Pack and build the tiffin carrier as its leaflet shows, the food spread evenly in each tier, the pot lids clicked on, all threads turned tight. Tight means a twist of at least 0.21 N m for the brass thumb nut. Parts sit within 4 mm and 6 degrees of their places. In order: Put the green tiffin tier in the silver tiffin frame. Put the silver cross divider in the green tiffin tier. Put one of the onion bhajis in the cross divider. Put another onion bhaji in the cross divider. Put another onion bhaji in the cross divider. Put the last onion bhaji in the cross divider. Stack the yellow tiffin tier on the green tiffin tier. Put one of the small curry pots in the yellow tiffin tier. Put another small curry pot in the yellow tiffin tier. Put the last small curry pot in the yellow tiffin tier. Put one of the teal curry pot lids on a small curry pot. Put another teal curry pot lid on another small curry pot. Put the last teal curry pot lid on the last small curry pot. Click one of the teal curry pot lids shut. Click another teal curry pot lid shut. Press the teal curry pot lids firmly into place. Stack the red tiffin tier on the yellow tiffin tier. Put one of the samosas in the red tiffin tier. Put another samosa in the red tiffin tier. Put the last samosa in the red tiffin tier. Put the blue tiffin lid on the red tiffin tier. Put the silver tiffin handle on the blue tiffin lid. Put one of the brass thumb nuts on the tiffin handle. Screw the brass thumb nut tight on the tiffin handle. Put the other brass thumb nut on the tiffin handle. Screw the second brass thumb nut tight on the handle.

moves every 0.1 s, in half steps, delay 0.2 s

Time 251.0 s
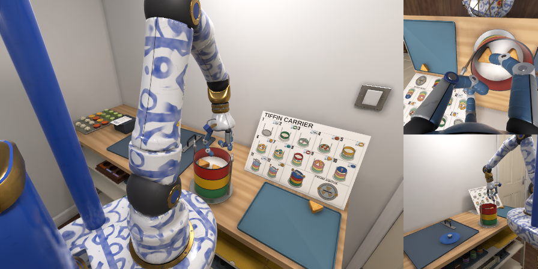C530 R524606401511597480456523587058t500522609i539522647m461523647e486501351

R609498475498504499500t500501501
R611504474499504498500
R611508474t500501502e542518523
R611514474499502498500t500500502
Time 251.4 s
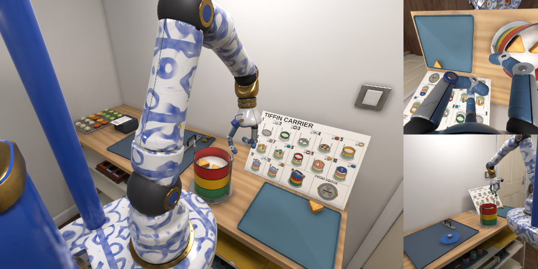C530 R546604395510597478458524588059t500523609i539522647m461523647e494504354

R609520475499504498500t500500502
R609528473t500500502
R605534476501502498500t500500503
R604540477501502496500t500500502
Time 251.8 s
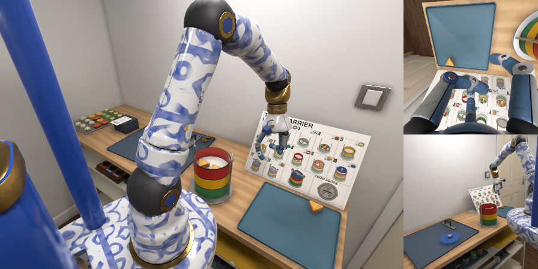C530 R566607390509597478460524589059t500523611i539522647m461523647e502508358

R602548477t500500498
R595556477499502498500t500500499
R590564481499504498500t500500499
R586574482t500500499
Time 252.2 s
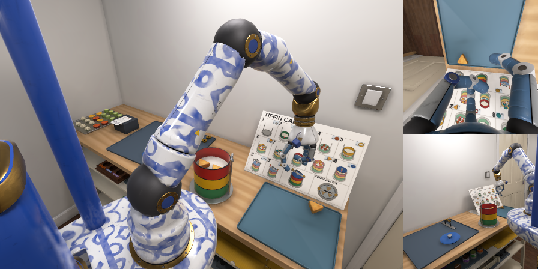C530 R589617384508597477462524589059t500523611i539522647m461523647e520520363

R577582484t500500499
R565588486
R549594488501502498500
R537594491t500499499
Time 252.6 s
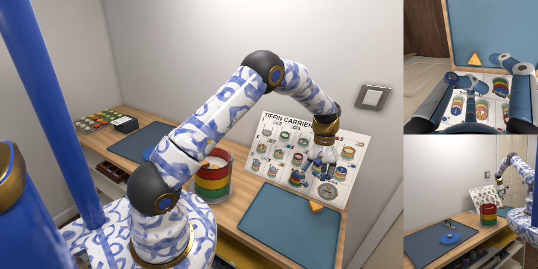C530 R605634380508597477463524590059t500523611i539522647m461523647e534535365

R522578496
R510558499
R502532501t500500498
hold
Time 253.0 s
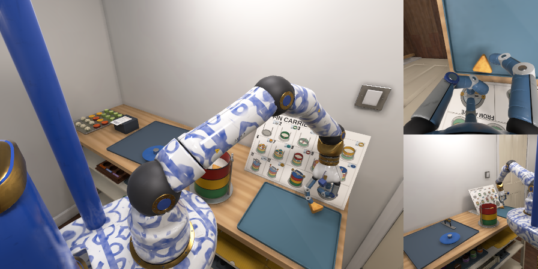C530 R611650379508597477464524590058t500522610i539522647m461523647e541547367

hold
hold
R499516496t500500501
R500530492499498498500
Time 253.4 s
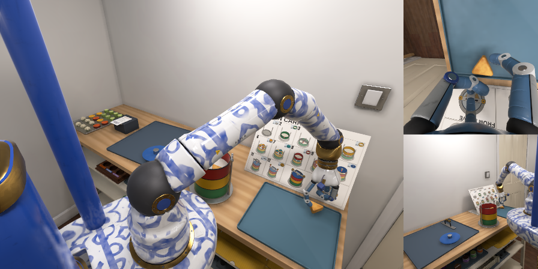C530 R611652379509597477464524590059t500522608i539522647m461523647e541547367

R500536492t500500502
R499532496
R499518498t500501502
R500506500t500501502
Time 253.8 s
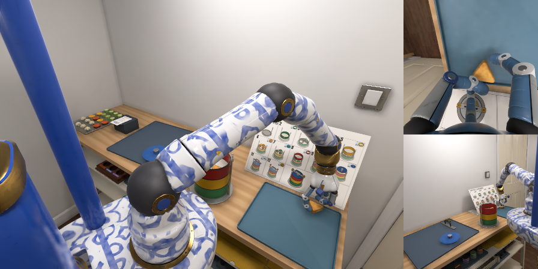C530 R610658378509597477464525590059t500523610i539522647m461523647e542550367

Rt500500503
Rt500500502
Rt500500499i494496500m506496500
Rt500499499i494497500
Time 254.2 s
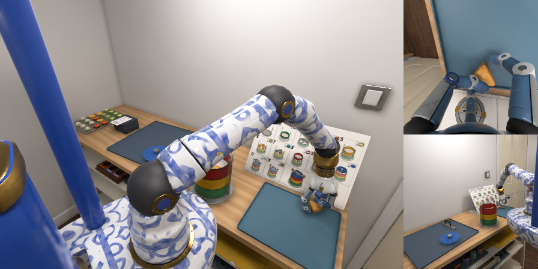C530 R611659378510597477464525590059t500523613i539522647m461523647e542551367

Ri494497500
Rt500500499i494497500m506497500
Rt500500498i494497500m506497500
Ri494497500
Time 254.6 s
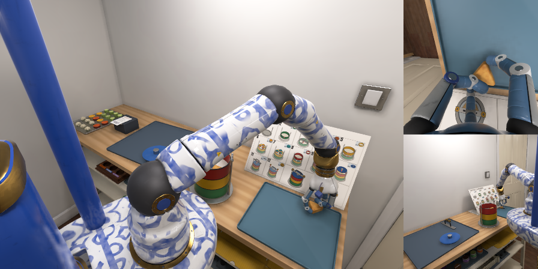C530 R611659378510597477464525590049t500522612i533519647m467519647e542551367

Rt500501500i494497500m506497500
Ri493497499m507497499
Rt500500502i491497498m508498499
Rt500500502i490498498m510499498
Rt500500503i490499498m511500498
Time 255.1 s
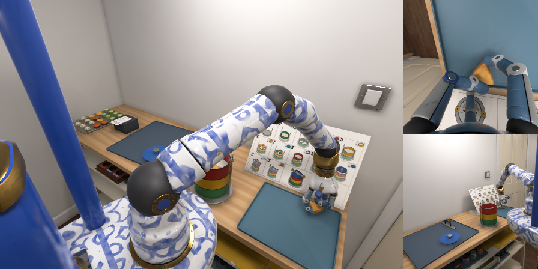C530 R611659378510597477464525590046t500523611i531517647m469516647e542551367

Rt500500503i489500498m512501498
hold
R500494500
R498470501501498502500
R493442504501496502500
R479416508502488501500
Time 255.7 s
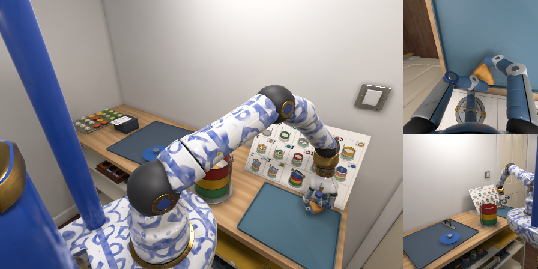C530 R610658378510597477464525590046t500523615i531518648m470518648e542549367

R469402515503480503500
R456398521502472508500
R443404527503464510500e448424484
R434414531505458509500
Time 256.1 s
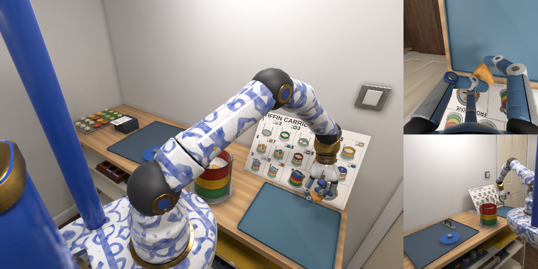C530 R607643380511597480456523587047t500523615i531518648m470518648e537538365

R427420535505454509500
R419426538504448507500
R416436541504444507500
R410444542504442507500
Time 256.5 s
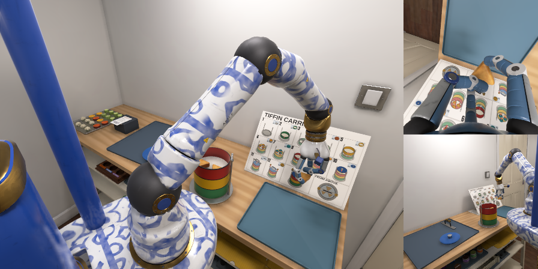C530 R592623388511598486428517567046t500523615i531518648m470518648e522519359

R409448545504440507500
R405454546505436505500
R403460546505436505500
R401468547505436503500
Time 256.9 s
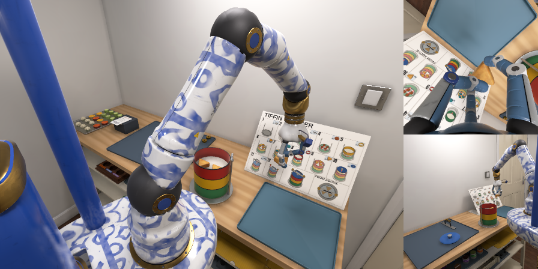C530 R574611397512599494406513532047t500523615i531518648m470518648e510509353

R402472549504434501500
R400478549506434498500
R399482548506434498500
R401488547505434496500
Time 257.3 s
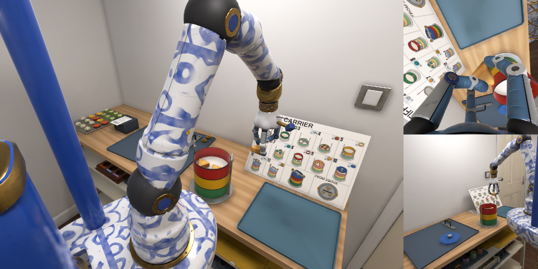C530 R556605406513599502401513492046t500523615i531518648m470518648e501505349

R403494546505434495500
R402508549506434492500
R407524545505438490500
R423548537504450493500
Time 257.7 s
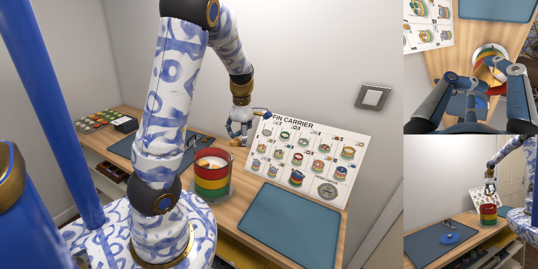C530 R535602417513598512416517448047t500523615i531518648m470518648e493501346

R441568527503462495500
R465568516503476497500
R483554507
R494530502502498499500
